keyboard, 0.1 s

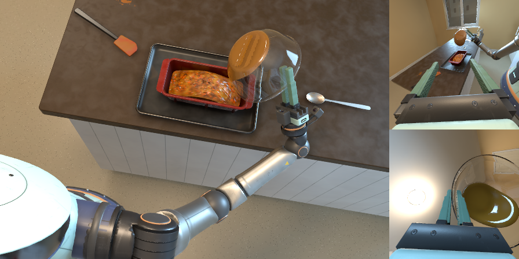R 279 814 478, -29 -73 62, -46 68 58, 10. L -420 760 427, 94 16 29, 29 3 -96, 80. Camera 1995, 6 93 36, 100 -6 0

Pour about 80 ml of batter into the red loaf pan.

R> a7 r4 w1 l2 x10
